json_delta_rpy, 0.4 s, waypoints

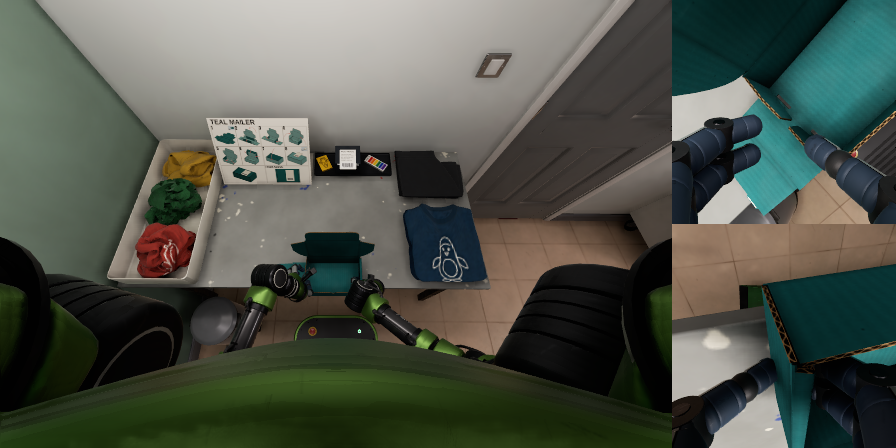R 306 -96 41, 38 20 -90, -5 98 19, 4, tips 0 -12 143, 12 9 144, -12 9 145. L 301 116 129, 46 -8 -88, -73 -61 -32, 30, tips 0 23 144, 12 -24 146, -12 -24 146. Base. Head 0 65. Camera 92 0 1022, 43 0 -90, 0 -100 0

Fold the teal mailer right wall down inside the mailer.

{"right": {"position": {"x": -0.3, "y": 0.1, "z": 0.2}, "grip": 0.00, "thumb": {"thumb_x": 0.0, "thumb_y": 19.0, "thumb_z": -9.0}, "index": {"index_x": 0.0, "index_y": -11.0, "index_z": -4.0}, "middle": {"middle_x": 0.0, "middle_y": -17.6, "middle_z": -8.6}}, "left": {"position": {"x": 5.7, "y": -36.0, "z": -1.2}, "rotation": {"roll": 10.2, "pitch": -10.3, "yaw": -29.8}, "grip": 0.27, "thumb": {"thumb_x": 0.0, "thumb_y": 2.7, "thumb_z": 1.0}, "index": {"index_x": 0.0, "index_y": -1.0, "index_z": 0.7}, "middle": {"middle_x": 0.0, "middle_y": -1.3, "middle_z": 0.7}}, "base": {"forward": -0.1, "left": 0.0, "turn_left": 0.0}, "head": {"pan": 0.0, "tilt": -0.1}}
